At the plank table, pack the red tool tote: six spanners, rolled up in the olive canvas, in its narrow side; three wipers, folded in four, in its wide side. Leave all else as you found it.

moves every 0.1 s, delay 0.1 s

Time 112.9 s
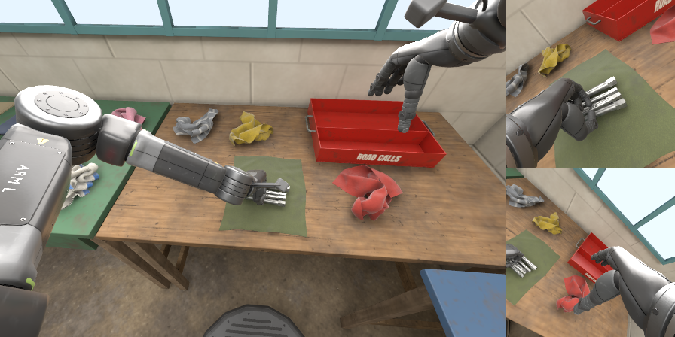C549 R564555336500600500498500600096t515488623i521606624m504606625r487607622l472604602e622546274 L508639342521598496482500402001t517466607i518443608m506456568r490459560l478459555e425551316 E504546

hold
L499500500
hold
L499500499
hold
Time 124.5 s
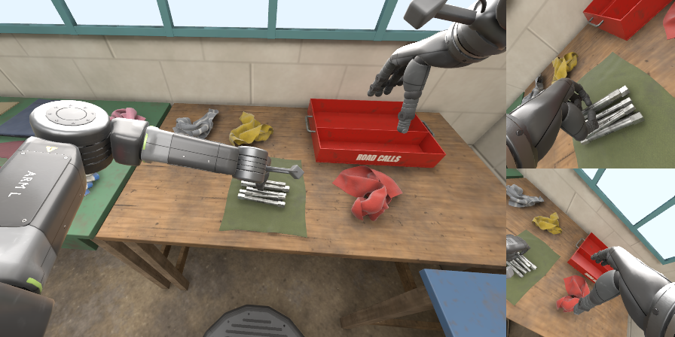C549 R564556336500600500498500600096t515488623i521606624m504606625r487607622l472604602e622546274 L508632350500600500481501402003t518466606i518442608m506455562r490458556l478458551e428557317 E504546

L502501499
hold
hold
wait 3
L498498500
Lt500496499i501506496r500499500
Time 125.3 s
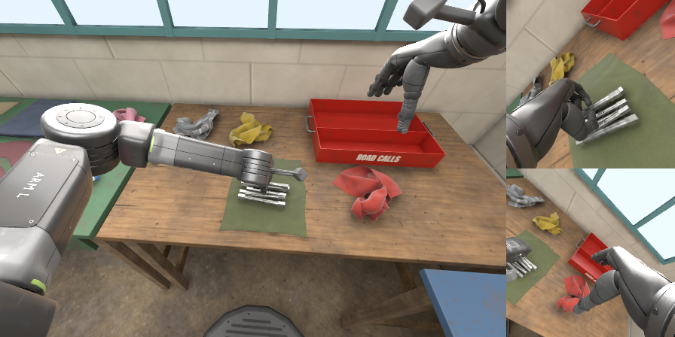C549 R564556336500600500498500600096t515488623i521606624m504606625r487607622l472604602e622546274 L510633350500600500481500402003t518466606i518442608m506455562r490458556l478458551e430558317 E504546

hold
hold
L499500499500499501500
L499501499500497502500
L500503498500494503500
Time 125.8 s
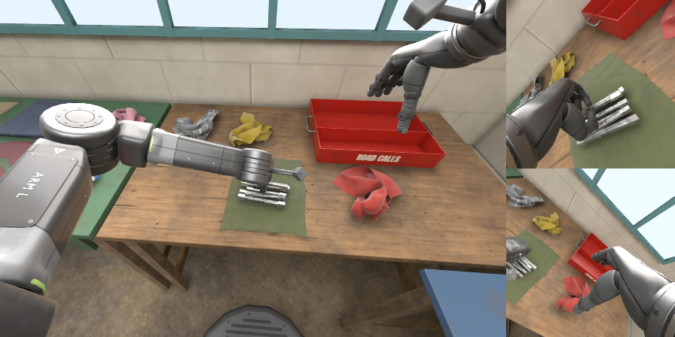C549 R564556336500600500498500600096t515488623i521606624m504606625r487607622l472604602e622546274 L509633350500600500482500402003t517467607i518442607m506455562r490457556l478458551e430558317 E504546

L499504499501492505500
L499505499501492505500
L499506499501492505500
L499506499501493504500
L499505499500496503500
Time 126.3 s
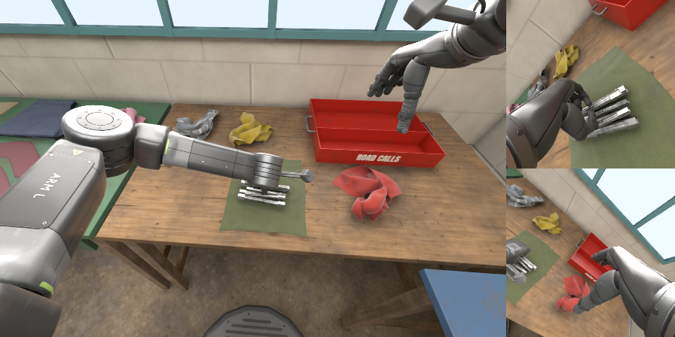C549 R564556336500600500498500600096t515488623i521606624m504606625r487607622l472604602e622546274 L509636350492600501494500400003t517467607i518442607m506455562r490457556l478458551e437560318 E504546

L499504499500498501500
L499504499t501494497i501505498
hold
L499501499t501496498i501504498
Lt500499500i500501499
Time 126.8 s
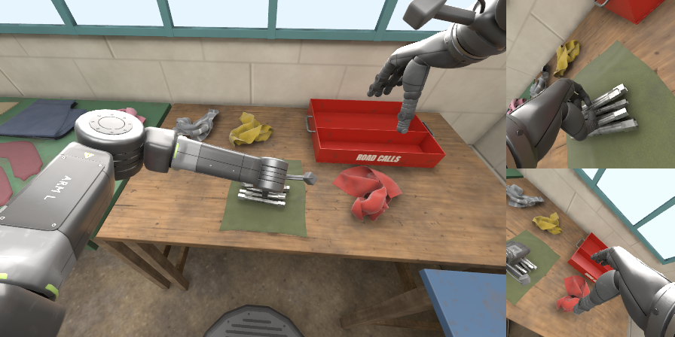C549 R564556336500600500498500600096t515488623i521606624m504606625r487607622l472604602e622546275 L509639350490599500498500400003t518467607i519442607m506455562r490457556l478458551e439562318 E504546

L499501499t500501501i500500499
Lt500502501i500499500
Lt500503500i500498500
Lt500503501i500498500
Lt500505500i499494500m500501502r500501501l500501501
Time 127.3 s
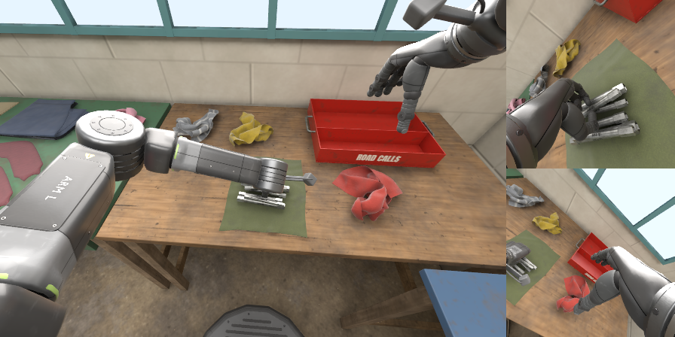C549 R564556336500600500498500600096t515488623i521606624m504606625r487607622l472604602e622546274 L509639350490599500498500400006t517469607i518441607m506455562r490457556l478458551e439562318 E504546

Lt500503499m500501505r500503503
Lm500501506r500502506l501502505
Lt500500499m500500506r500500505l501501503
Lm500500506r500500504l501501506
Lt500499500m500500505
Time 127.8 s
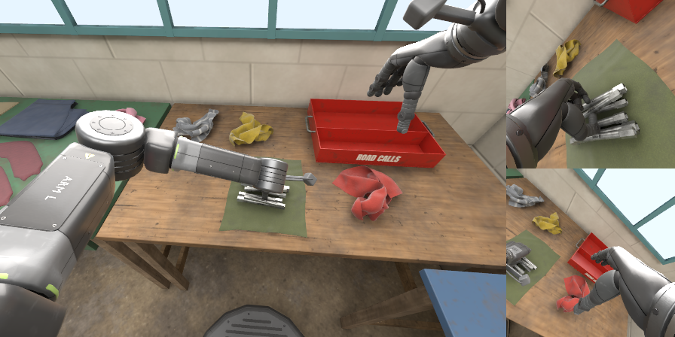C549 R564556336500600500498500600096t515488623i521606624m504606625r487607622l472604602e622546274 L509639350490599500498500400012t517473607i518435607m506456569r490460561l479460555e439562318 E504546

Lr500500502l500501504
Lr500500502
Lm500500501r500500502
Lr500500502
hold
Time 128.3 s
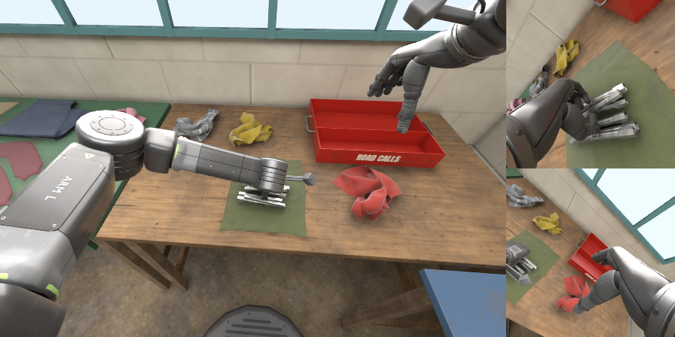C549 R564556336500600500498500600096t515488623i521606624m504606625r487607622l472604602e622546274 L509639350490599500498500400011t518472607i517434607m506456574r490460565l478461559e439562318 E504546

hold
hold
R497502498m500499500r500499500 L499496499
R496507496500499500500t500502501i500498501m500497500r500497500l500498501 L499493499
R493513494500498500500t500507502i500497501m500498500r500498500 L499488499e500491501
